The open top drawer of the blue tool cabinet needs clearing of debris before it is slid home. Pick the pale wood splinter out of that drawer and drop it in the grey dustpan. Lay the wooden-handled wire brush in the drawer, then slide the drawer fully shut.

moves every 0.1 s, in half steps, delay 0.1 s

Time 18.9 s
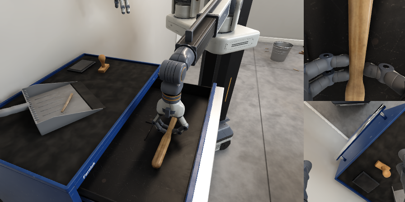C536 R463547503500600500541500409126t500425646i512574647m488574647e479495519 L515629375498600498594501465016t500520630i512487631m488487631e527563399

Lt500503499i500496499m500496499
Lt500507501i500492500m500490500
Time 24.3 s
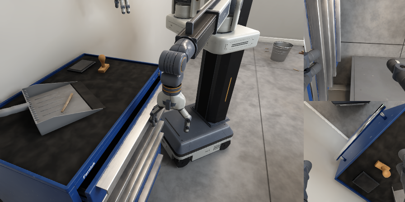C536 R463547502500600500541500409126t500425646i512574647m488574647e480495519 L515621377500600500594500465101t500559646i512441646m488441646e526557400

L475496510
L477496510
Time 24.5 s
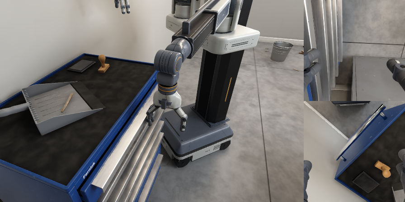C536 R463547503500600500541500409126t500425646i512574647m488574647e480495519 L511621378500600500594500465101t500559646i512441646m488441646e522557401

L483496510i500498500m500498500
L487496507i500502501m500502501
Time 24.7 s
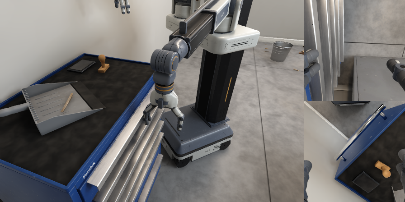C536 R463547503500600500541500409126t500425646i512574647m488574647e479495519 L509621379500600500594500465103t500559646i512439646m488439646e521557401

L490496505i500503501m500503501
L490496505i500503501m500503501
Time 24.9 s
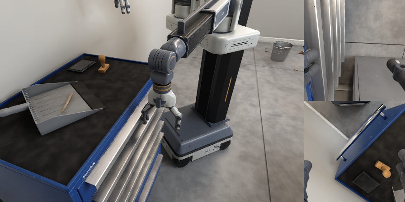C536 R463547503500600500541500409126t500425646i512574647m488574647e480495519 L507621380500600500594500465101t500559646i512440646m488440647e520557402

L492498505m500501500
hold
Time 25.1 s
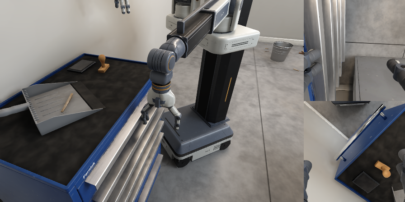C536 R463547502500600500541500409126t500425646i512574647m488574647e480495519 L507621380500600500594500465099t500559646i512443647m488443647e520557402

hold
Li500498499
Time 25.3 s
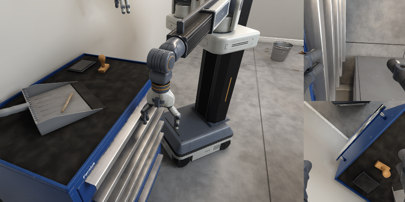C536 R463547503500600500541500409126t500425646i512574647m488574647e480495519 L507621380500600500594500465097t500559646i512445647m488445647e520557402

Li500497499m500497499
L510496499
L533494491i500496499m500496499
L560480479
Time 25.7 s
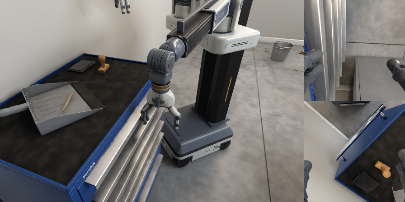C536 R463547503500600500541500409126t500425646i512574647m488574647e479495519 L508621379500600500594500465099t500559646i512443647m488443647e522557401

L580456471i500499500m500499500
L578436473i500501500
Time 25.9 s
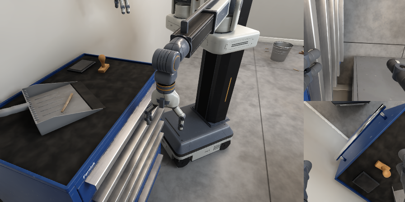C536 R463547503500600500541500409126t500425646i512574647m488574647e479495519 L512620378500600500594500465100t500559646i512441646m488441646e525556400

L559430481i500501500m500501500
L537436489
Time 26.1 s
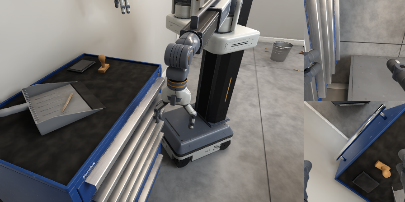C536 R463547503500600500541500409126t500425646i512574647m488574647e479495519 L522612374500600500594500465100t500559646i512442646m488441646e534548397

L522450494
L512466497
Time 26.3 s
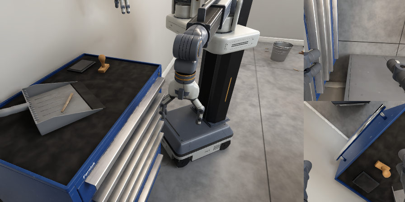C536 R463547503500600500541500409126t500425646i512574647m488574647e480495519 L525606373500600500594500465100t500559646i512442646m488442646e536544396

hold
L502494502
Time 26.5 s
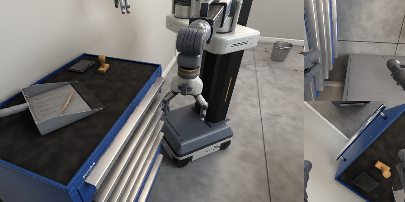C536 R463547503500600500541500409126t500425646i512574647m488574647e480495519 L526604372500600500594500465100t500559646i512442646m488442646e536542396

hold
hold
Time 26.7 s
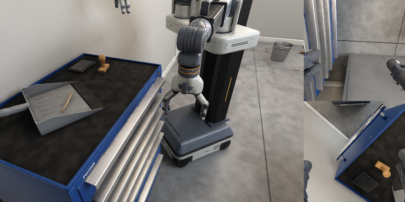C536 R463547502500600500541500409126t500425646i512574647m488574647e480495519 L526604373500600500594500465100t500559646i512442646m488442646e536542396

hold
hold
